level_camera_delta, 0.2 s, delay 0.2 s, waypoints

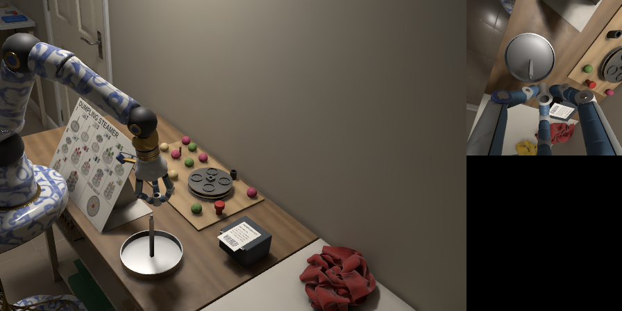R -143 783 993, 13 99 10, 75 -16 64, 20, tips 0 -18 146, 16 9 146, -15 9 146. Base. Camera 1861, 5 53 84, 100 -9 0

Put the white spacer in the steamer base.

R485496479500498501485t500508497i492494496m509495495 B500500500
